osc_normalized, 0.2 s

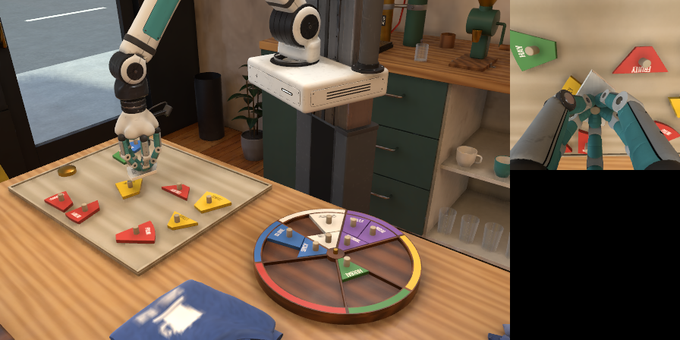R 569 85 85, 1 -1 -100, 56 83 0, 7, tips 0 -12 146, 12 -4 147, 7 9 147, -7 9 146, -10 -4 147. Base. Camera 803 1179 637, -40 -79 -47, -88 47 -3

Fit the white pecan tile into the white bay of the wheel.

[-0.201, 0.294, 0.000, 0.005, -0.005, -0.301, 1.00, 0.000, 0.000, 0.000, 0.000, 0.000, 0.000, 0.000, 0.000, 0.000, 0.000, 0.000, 0.000, 0.000, 0.000, 0.000, 0.000, 0.000, 0.000]
